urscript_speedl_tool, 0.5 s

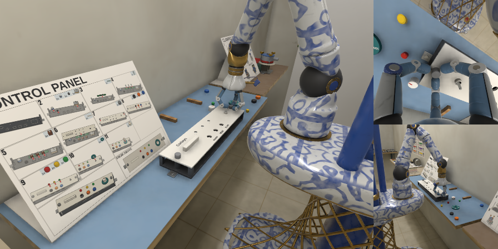R 199 389 871, 0 100 0, -51 0 -86, 23, tips 0 -20 131, 17 9 132, -17 9 131. Base. Camera 433, 2 48 88, 100 -3 0

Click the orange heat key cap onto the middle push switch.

speedl(in_tool([0.021, -0.173, -0.066, 0.00, -0.01, 0.10]), a=5)
rq_move(188)
set_thumb([0.000, -0.012, 0.002])
set_index([0.010, 0.006, 0.002])
set_middle([-0.010, 0.008, 0.002])
set_base([0.000, 0.000, 0.000])
